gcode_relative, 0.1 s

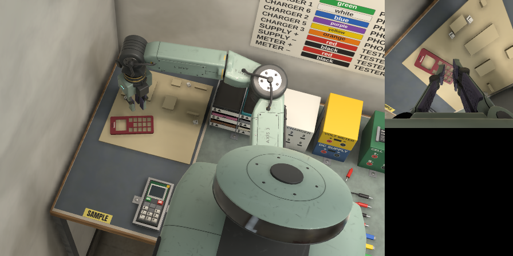R 556 421 72, -1 0 -100, 78 -62 -1, 17. Base. Camera -330 93 1525, 50 9 -86, 26 -96 5

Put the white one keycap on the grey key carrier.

G91 G1 X12.8 Y6.2 Z-0.3 A-0.4 B-0.2 C-9.4 S17.2
